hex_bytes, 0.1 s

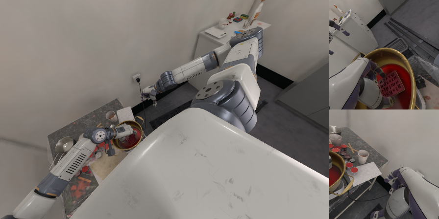R -102 562 401, -13 97 -22, -85 0 53, 55, tips 15 0 124, 15 94 125, 6 44 74, -10 40 66, -21 39 59. L -210 663 210, 0 100 0, -80 0 -60, 33, tips 15 -13 124, 15 -77 125, 6 -45 66, -10 -41 58, -22 -41 53. Base. Camera 764, 0 85 53, 100 0 0

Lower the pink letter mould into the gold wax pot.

8008008008008008006DD8008008008008008008008008008008008008008008008037FF815800800800CFB800800800800800800800800800800800800800800800800800800
